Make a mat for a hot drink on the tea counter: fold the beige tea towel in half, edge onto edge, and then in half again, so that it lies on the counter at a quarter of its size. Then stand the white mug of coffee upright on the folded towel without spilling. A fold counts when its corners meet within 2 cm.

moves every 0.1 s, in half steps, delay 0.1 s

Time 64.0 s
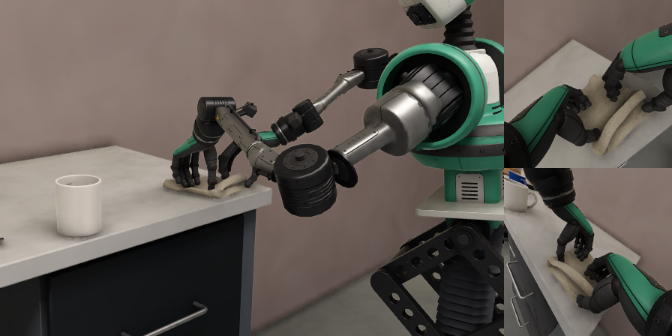C514 R498598620469593479405472516042t516518624i521576625m504575625r487576621l472578609e584538693 L479599609511599509563500422048t515485625i521422625m505422626r487422622l472419609e528569512

hold
Rt494493500 L498502501
Lt500500501
L498504499499500502500
L501504498503502505500
L499504498505506504500
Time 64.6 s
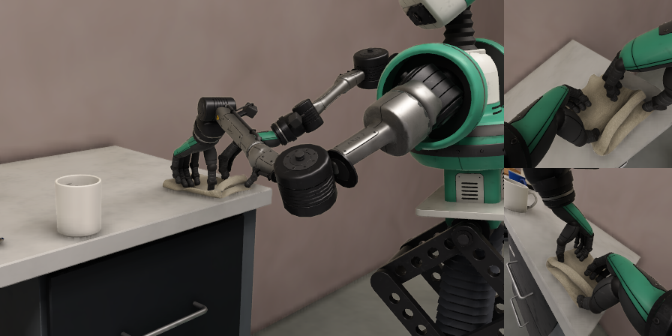C514 R498598620469593479405472516042t515518624i521576625m504575625r487576621l472578609e584538693 L479599609510599510562501422048t515485624i521422625m504422625r488422622l472419609e528569512

L497504497506510502500r499499500
L495504496502516501500
L493504496500522500500
L493504496500524500500
L493504496500524500500t497501500m500499500
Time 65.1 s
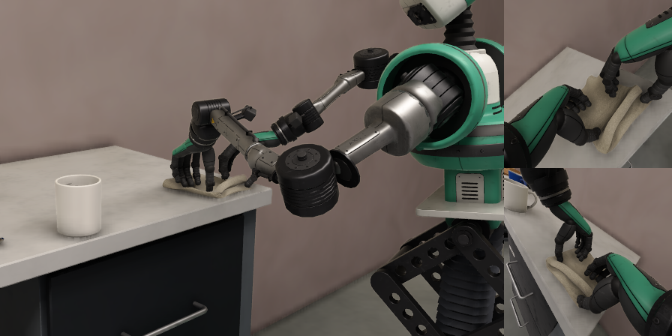C514 R498598620469593479405472516042t515518624i521576625m504575625r487576621l472578609e584538693 L479599608510599511551504414047t518484625i521422625m504422625r487421622l472419609e529569511

L493504496500522500500t496502500r501500500
L494504498500516500500t495502500
L496504499500510500500t494503499
hold
Lt493504499
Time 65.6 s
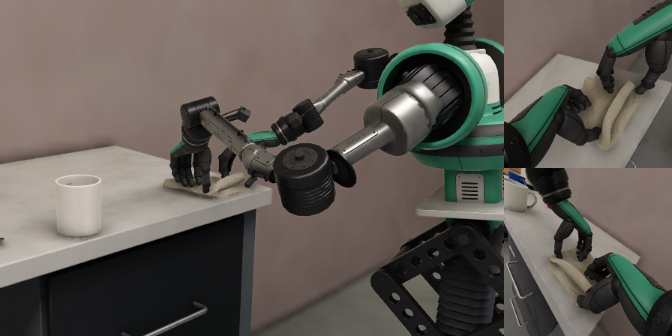C514 R498598620469593479405472516042t515518624i521576625m504575625r487576621l472578609e584538693 L478599607511599509539504408046t518483624i521422625m504422625r488421622l472419609e528569513

hold
Lt494504500
hold
Lt494504501
Rt495493501
hold
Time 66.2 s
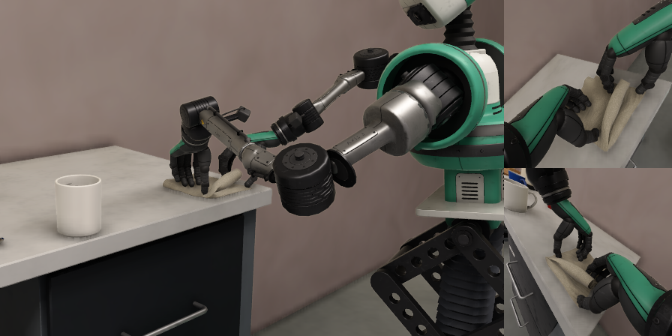C514 R498598620469593479405472516042t515518624i521576625m504575625r487576621l472578609e584538693 L478599607511599509539504408048t514485624i521422625m504422625r488421622l472419609e528569513

hold
Rt495493500 Lt497503500
hold
R501506502 Lt498503500
R501492502t496493499
R501472504 Lt498503500
R495450511502502501500t499497499 Lt499503500
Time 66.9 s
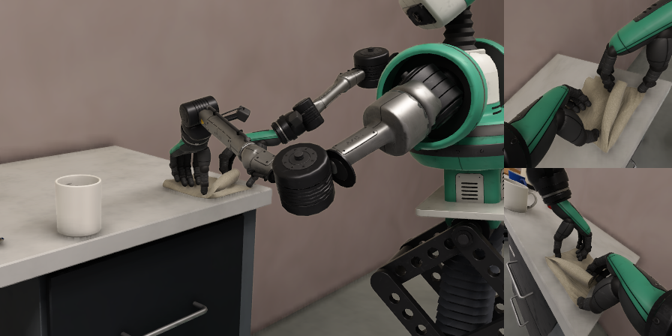C514 R498595620469593479405472516048t511513624i521576625m504575625r487576621l472578609e585536694 L478599607511599509539504408049t513485625i521422625m504422625r488421622l472419609e528569513

R488438519500504500500t503504500
R471454533498506501500t504506500 Lm501499500
R452478548498510501500
R442500556498514501500 Lt500503500
R440512553498514501500
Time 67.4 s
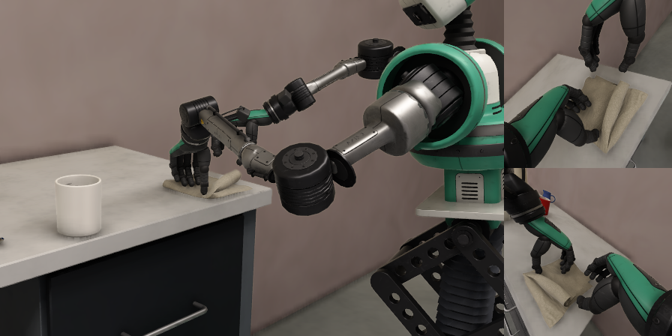C514 R491586629467592481407472522043t515517624i521576625m504575625r487576621l472578609e586532695 L478599607511599509539504408049t514485624i521422625m505421625r488421622l472419609e528569513

R444524548498512501500 Lt500502500
R450532541498510501500 Lt500502500m499500500
R461530532498510501500
R472522523498508501500 Lt500502500
R484510510
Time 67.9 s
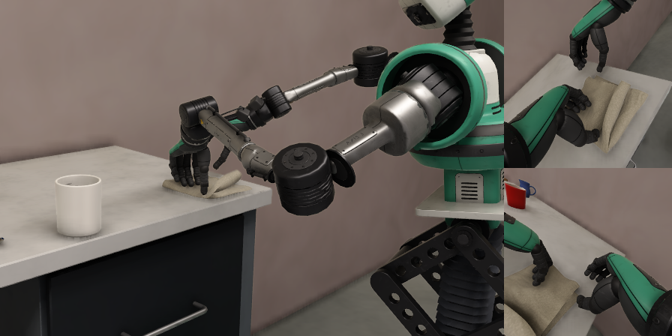C514 R477592640465592481410472533043t515518624i521576625m504575625r487576621l472578609e583537691 L477599607511599509539504408049t514485624i521422625m504422625r488421622l472419609e528569513

hold
R500500500 Lt501501500m500499501
hold
R500502500
R497512497
R492522493
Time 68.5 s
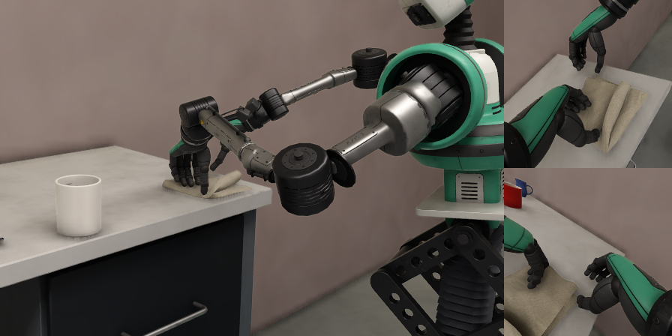C514 R476593640464591481410472533043t515518624i521576625m504575625r487576621l472578609e583538691 L477599607511599509539504408049t515485624i521422625m504421626r488421622l472419609e528569513

R490524493 Lt501501501
R492518493
R494512498
R496508499
R498508499 L500506500t501501500
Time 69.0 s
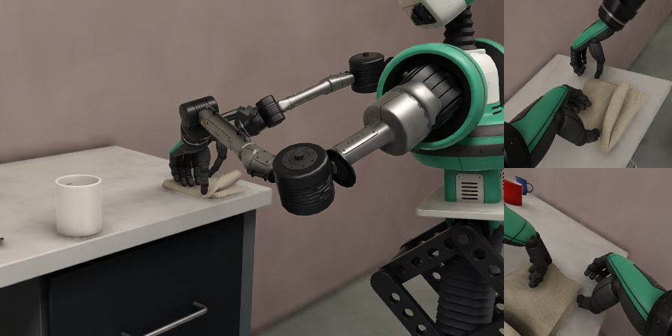C514 R474597639464591481410472533041t516519624i521576625m504575625r487576621l472578609e581540689 L478599607511599509539504408048t515485625i521422625m504421626r488421622l472419609e528569513

hold
Lm500500499
Rt499498501
hold
Rt498497501 L501506502500506500500
R498508501 L503506503498514499500
R495508503t498496501 L503506503499518498500
L505506504501522498500t501501500
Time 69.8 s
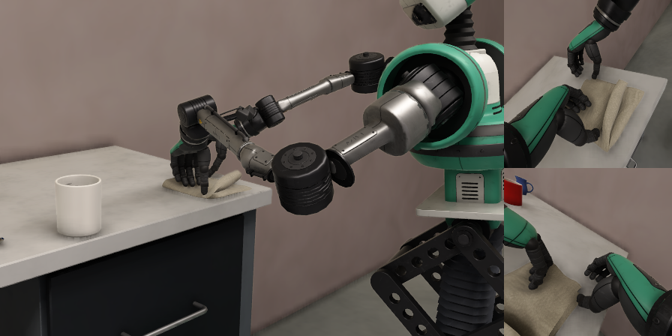C514 R474597639464591481410472533041t516520624i521576625m504575625r487576621l472578609e581540689 L478599607512599507533503406048t515485624i521422625m504422625r488421622l472419609e527569514

R495508503 L505506504500522500500m500500501
L506506502500520500500
R496510501 L503506503502516499500
Rt497498500 L502506501501510498500
R498510501 L502506501
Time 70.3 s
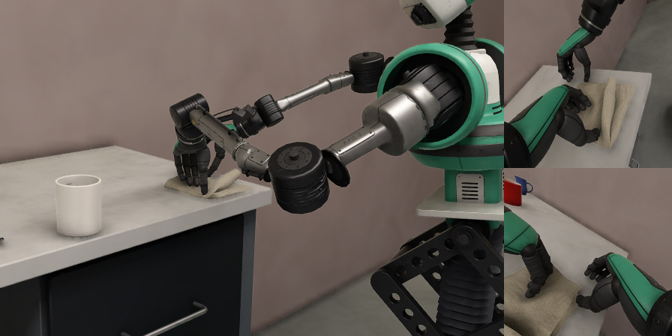C514 R474597639464592481410472533042t516518625i521576625m504575625r487576621l472578609e581540688 L479599607513599506517503401048t516485624i521422625m504422625r488421622l472419609e526570517

Rt497498499 L499506502500502500500
hold
Lm500499500
L500504500t500501500
R499510502494494505500 L501496502500504500500m500498500
R499510502488490507500t496499500 L505488506499510502500t499501500
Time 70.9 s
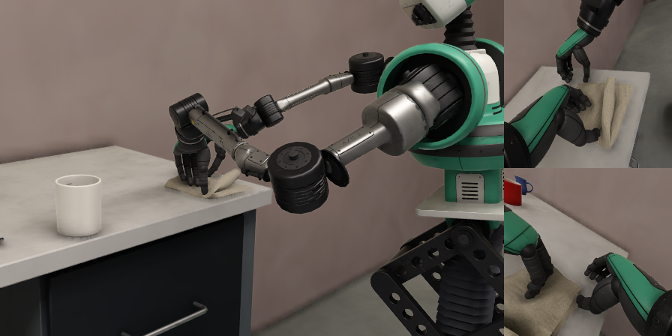C514 R473597639464591480410472533043t515517624i521576625m504575625r487576621l472578609e581540688 L479599607513599505515503401048t516485624i521422625m504422625r488421622l472419609e526570518

R499510504485488508500 L507488511501520504500
R499510504485488508500 L509492513502528507500t499500500m500501500
R499510504485488508500 L509498511502532509500m500501500
R499510504485488508500t497499501 L509498511501534511500t500499500
R499510504490492505500 L511500514499534510500
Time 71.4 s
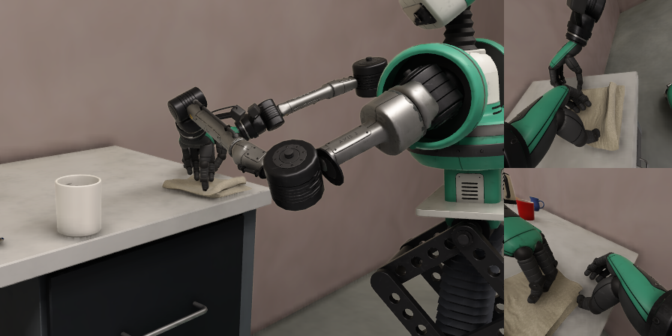C514 R473597639462585464409470527042t515518624i521576625m504575625r487576621l472578609e584544693 L482597610508600503493504400049t515485624i521422625m504422625r488421622l472419609e524570521

R499510502t497498501 L511500514500534508500
L511500514500534508500
L511500512500532508500
Rt496496500 L511498512500530508500
L510500507500526506500
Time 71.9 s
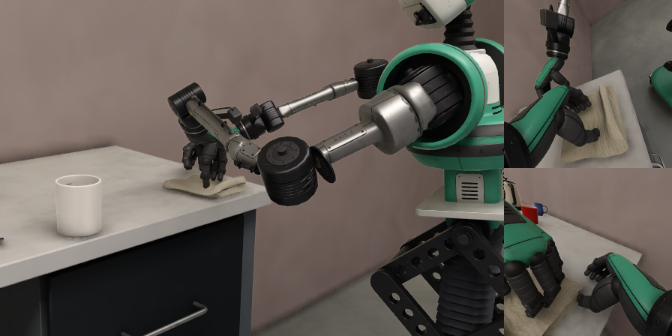C514 R473597639461583460408470526040t516520625i521576625m504575625r487576621l472578609e586545694 L484597613500600502463501407048t515485624i521422625m504422625r488421622l472419609e522570527

Rt495495500 L514500502501518504500
L518498495499512502500
L522494490500510500500
Rt495495500 L522492490501510498500
L520494487501510498500
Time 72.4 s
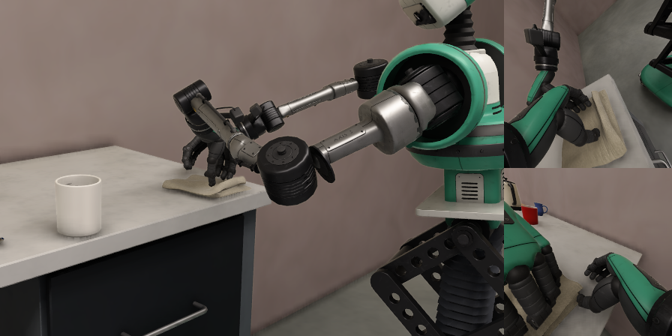C514 R473597639461583460408470526041t516520624i521576625m504575625r487576621l472578609e586545694 L489596612497600502449500414048t515485624i521422625m504422625r488421622l472419609e522570528

Rt495494500 L520498487500508500500
L519504491500508500500
L517508493500508500500
L512510495
L507510496
